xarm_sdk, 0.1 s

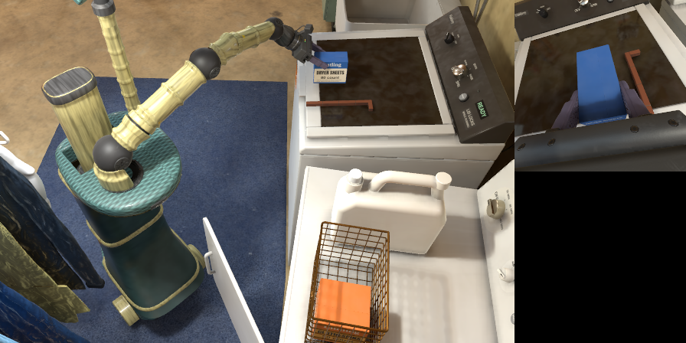R 181 804 1103, 60 58 -55, 69 -72 0, 58. Camera 1006 -266 2139, -46 41 -79, 67 74 -1
arm.set_servo_cartesian([181.3, 804.0, 1103.0, -179.6, -56.8, 43.3])
arm.set_gripper_position(449)

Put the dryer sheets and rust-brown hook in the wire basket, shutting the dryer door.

arm.set_servo_cartesian([218.5, 779.9, 1137.6, -180.6, -55.9, 41.7])
arm.set_gripper_position(373)
